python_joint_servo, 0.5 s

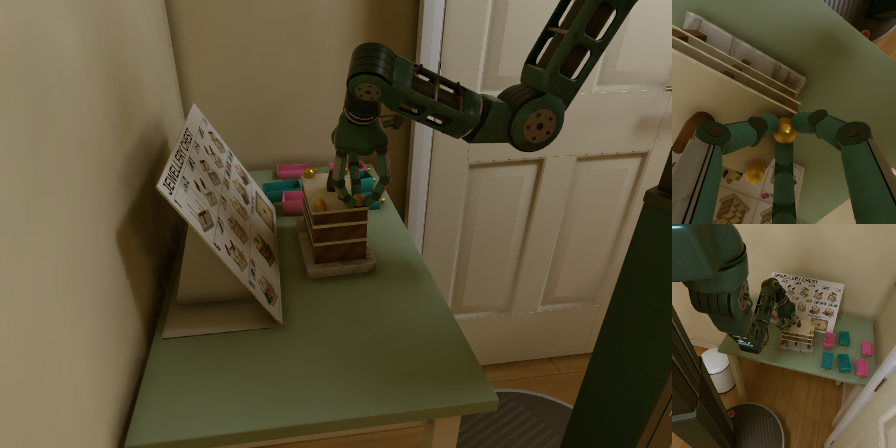R joints -65 16 99 -43 -108 -108, 305 319 953, 0 0 -100, -92 40 0, 16, tips 0 -15 152, 15 8 153, -15 8 153. Torso joints 787. Base. Camera -321 776 1331, 73 -48 -49, -55 -83 -1
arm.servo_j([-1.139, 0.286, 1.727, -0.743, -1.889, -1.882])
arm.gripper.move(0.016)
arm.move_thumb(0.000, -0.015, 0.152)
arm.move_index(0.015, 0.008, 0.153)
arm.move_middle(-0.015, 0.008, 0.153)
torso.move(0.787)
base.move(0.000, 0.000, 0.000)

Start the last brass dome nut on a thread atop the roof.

arm.servo_j([-1.090, 0.182, 1.888, -0.503, -1.567, -2.422])
arm.gripper.move(0.024)
arm.move_thumb(0.000, -0.018, 0.152)
arm.move_index(0.019, 0.011, 0.152)
arm.move_middle(-0.019, 0.010, 0.152)
